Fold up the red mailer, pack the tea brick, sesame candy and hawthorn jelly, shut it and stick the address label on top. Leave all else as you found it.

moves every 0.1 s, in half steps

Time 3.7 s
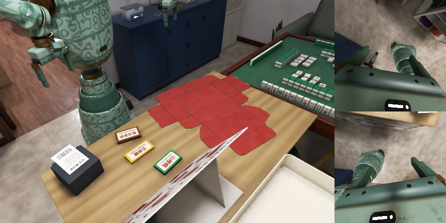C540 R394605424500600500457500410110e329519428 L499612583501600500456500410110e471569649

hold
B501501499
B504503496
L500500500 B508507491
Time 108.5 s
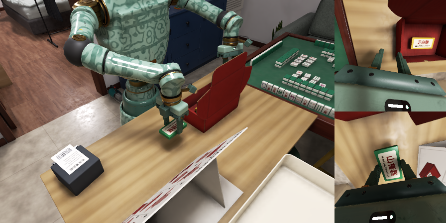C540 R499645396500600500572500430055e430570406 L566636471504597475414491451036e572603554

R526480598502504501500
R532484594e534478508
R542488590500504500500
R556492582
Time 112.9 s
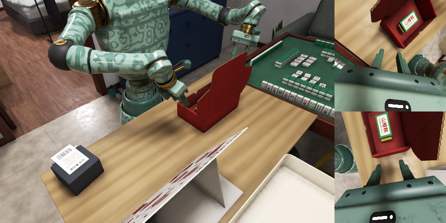C540 R507630412535589531567500426048e417573405 L574624475471590468405478523030e574600559

R504430428522502479492 L516482494485532500488
R521438431521502476500 L516484487484530502500
R531452437519500475500 L516482483482528501491
R537474455516498478500 L517482481481528499500
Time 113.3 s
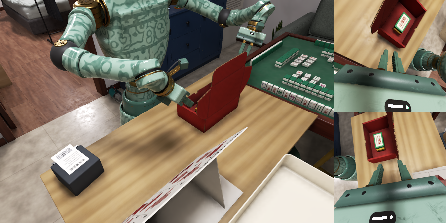C540 R512617397549575544567500426040e419574405 L577620472463586464414482547014e573600555

R535494474510496482500 L517484479479528498496
R520502489502498490500 L517484475477526499500
L519484471477524499514
L521486465474524500500
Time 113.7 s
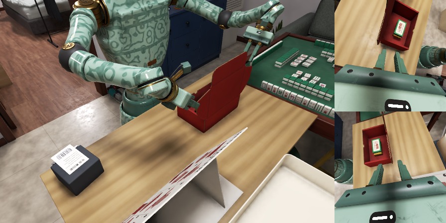C540 R515617395553571547568497426040e424577406 L581617466455579458426493566023e572600548

R499500502 L523492462473520502516
L519498465478514501500
L515500469484508502500
L507500483491502501500
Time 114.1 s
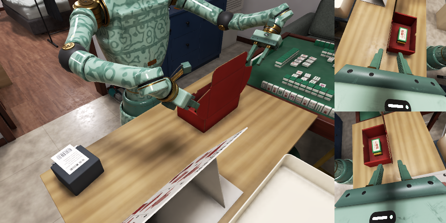C540 R516617395553571546568497426040e424577406 L585617458448571452433501574040e570599539

hold
hold
L500500500500500500500
L500500500
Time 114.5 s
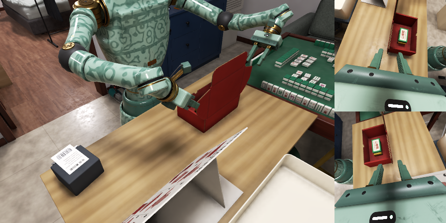C540 R516617395553571546568497426040e424577406 L585617458449571451433502574040e570599539

R505506504500500500496 L495506496500500500497
R514518513502500501500 L488518488
R527536524502500501494e523512503 L478536475500500500494
R540552534 L467552464502498501500
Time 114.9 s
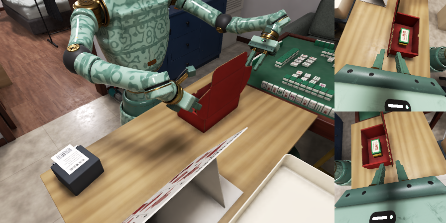C540 R520623399553571547568499426030e426578406 L582623454449571452433502574030e568601537

R533544529500498500490 L472544469502498501489
R515520515 L485522485
R502504505500500500500 L494504498
R499498502
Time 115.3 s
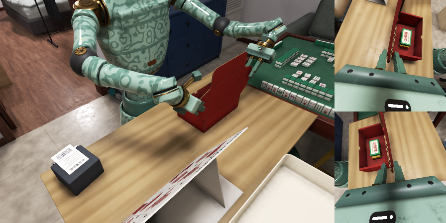C540 R523628402552570548568499427020e430581408 L579627451449571452432501574019e565604534

hold
R500498500500500500480 L500498500500500500480
hold
R497498501500502500500 L499498502500498500500
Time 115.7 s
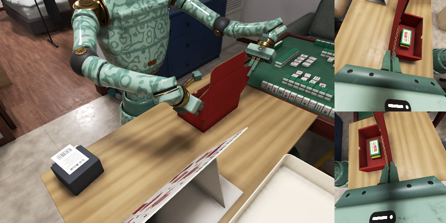C540 R524628402552570548568499427002e430581408 L579627451449571452432501573002e565604534

R496500505498516499500 L493498506498484499500
R492500509497530497500 L489500511496472498500e489550545
R487500514497534497500 L485500511494466498500e483554549
R488500512499534497500 L485500509496466498500e484546548
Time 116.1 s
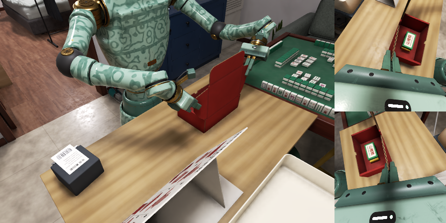C540 R522628404563570534550496414002e420581406 L577628453462570440418504557002e563612543

R492500514499536497500 L485500509496466500500e481540544
R492500514499536497500 L485500509496466500500
R492500514499534497500 L484500506496466500500
R494502515500534496500 L484500506494466500500
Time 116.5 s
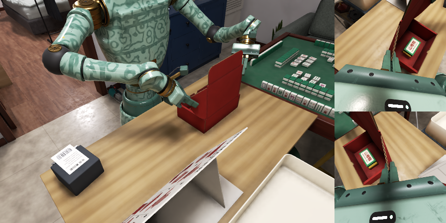C540 R520629406572568514525494403002e411578406 L574628454480569430406506532002e559620552

R496502516500534496500 L484500506494466500500
R495502517500534496500 L485500505494466500500
R497502518500532496500 L484500502494466500500
R497504516500532496500e501518503 L484502502494466500500e463532506
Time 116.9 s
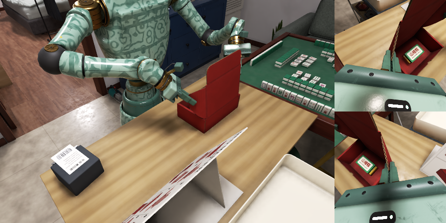C540 R519629410576565493498492400002e407577406 L571628455501565424400508505002e553627557

R499504517502534496500 L484502502494468500500e459532500
R500504515502534496500 L485502500494468500500
R503504514502534496500 L483500499493468501500
R503504514502534494500 L483500499493468501500
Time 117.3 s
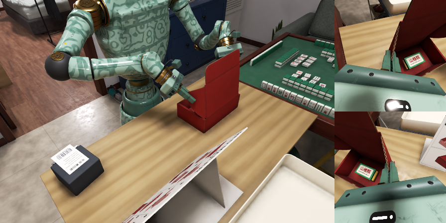C540 R520629413574562473471493405002e410584407 L568629456522562425403507478002e543634556

R503506514500534494500 L484502497493468501500
R503506512500534494500 L484502496491468501500
R503506512502534494500 L485502494493468501500
R506506511502534494500 L485500494493468501500
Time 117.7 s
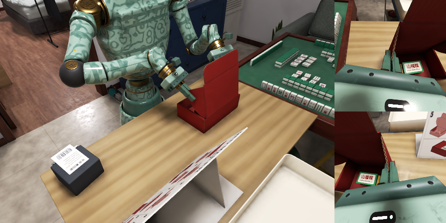C540 R520630416567558454446496416002e417592409 L565629455541558430412505452002e531639552

R506506511502534494500e548534516 L485500494493468501500
R506506511502534494500e549534518 L485502494490468502500
R507506509502532494500e549538523 L488502493492468503500
R506506511501530492500e543540527 L488502493491470501500
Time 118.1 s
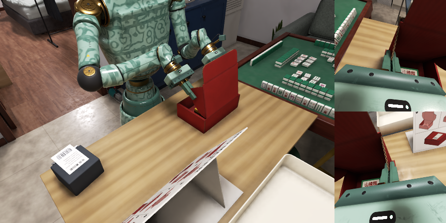C540 R522630418556555438426500433002e428600413 L562630454558555440428500431002e519641546

R498512510491518485500e518536523 L487506501485482494500
R491518511482506481500e493532517 L487512510480496485500
R488520512478500480500e484528513 L486518513478502480500
R488522512477500482500e486524512 L486518513478504480500
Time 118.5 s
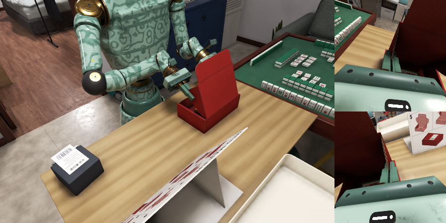C540 R520633421560537429423503436002e429607417 L560633456567537436431498427002e518643555

R487520510478496484500 L489516511482506481500
R490518509481494488500 L492514509485506485500
R494512504488496493500 L493508506491504492500
hold
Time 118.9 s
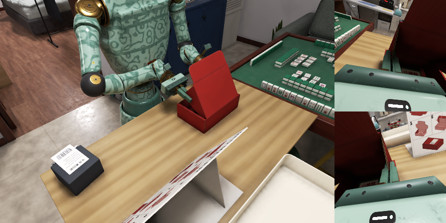C540 R518636422565524427425502434002e427610419 L559635458568523431429499429002e520644565

R500502500500500500500
hold
R500502500500500500524
hold
hold
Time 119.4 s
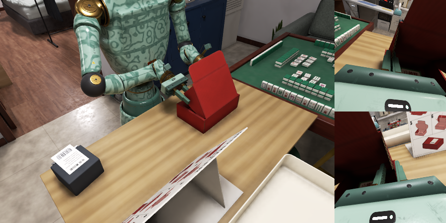C540 R519636422564524427425502434026e427610419 L559635458568524431429499430002e520644565

L500500500
R493496506
R468488530499496502500
R442480549500492504497e461506499
